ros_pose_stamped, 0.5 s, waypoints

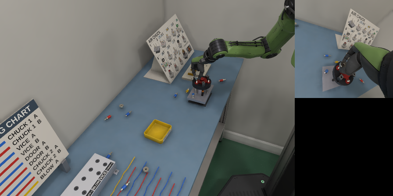R 372 -366 170, 2 3 -100, 45 -89 -2, 10, tips 15 30 124, 15 66 125, 7 44 67, -10 42 60. Base. Camera 613 637 898, 2 -76 -65, -100 4 -7
pose: {position: {x: 0.3718, y: -0.3660, z: 0.1700}, orientation: {x: -0.973, y: -0.229, z: -0.011, w: 0.012}}
gripper: {position: 0.0102}
thumb: {thumb_x: 0.0152, thumb_y: 0.0299, thumb_z: 0.1240}
index: {index_x: 0.0150, index_y: 0.0660, index_z: 0.1252}
middle: {middle_x: 0.0065, middle_y: 0.0441, middle_z: 0.0673}
ring: {ring_x: -0.0103, ring_y: 0.0420, ring_z: 0.0601}
base: {forward: 0.0000, left: 0.0000, turn_left: 0.000}

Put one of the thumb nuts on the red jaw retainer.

pose: {position: {x: 0.3718, y: -0.3660, z: 0.1620}, orientation: {x: -0.961, y: -0.277, z: -0.013, w: 0.006}}
gripper: {position: 0.0000}
thumb: {thumb_x: 0.0158, thumb_y: 0.0342, thumb_z: 0.1230}
index: {index_x: 0.0155, index_y: 0.0614, index_z: 0.1242}
middle: {middle_x: 0.0064, middle_y: 0.0442, middle_z: 0.0670}
ring: {ring_x: -0.0104, ring_y: 0.0419, ring_z: 0.0596}
